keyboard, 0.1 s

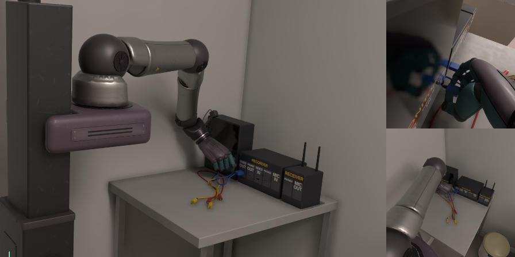R 153 525 1687, 34 90 26, 65 -2 -76, 7, tips 18 32 107, 18 62 108, 6 45 62, -10 43 56, -22 42 51. Base. Camera 556, 2 22 98, 100 -7 0

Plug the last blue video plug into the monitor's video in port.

> a1 x7 thumb -1 -5 3 index -2 4 3 middle 0 0 -1 ring 0 1 -1 little 0 0 -1
